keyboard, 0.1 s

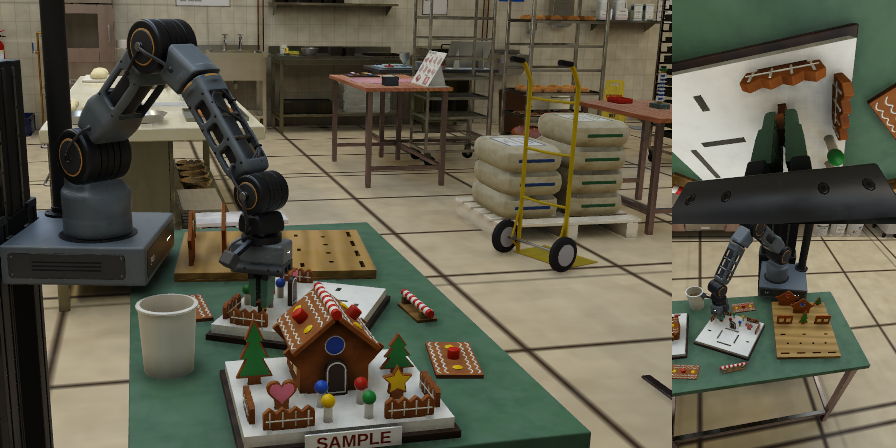R -122 495 1422, 0 100 -1, -96 1 28, 7. Base. Camera 559, 0 25 97, 100 -1 0

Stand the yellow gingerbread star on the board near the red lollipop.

> z12
